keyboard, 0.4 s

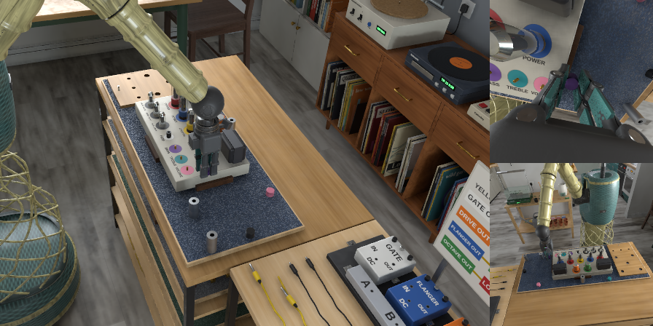R -27 988 1069, 2 100 0, 43 -1 -90, 20. Base. Camera 1096, 6 67 74, 100 -8 0

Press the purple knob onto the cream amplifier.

> a66 r18 w64 x12
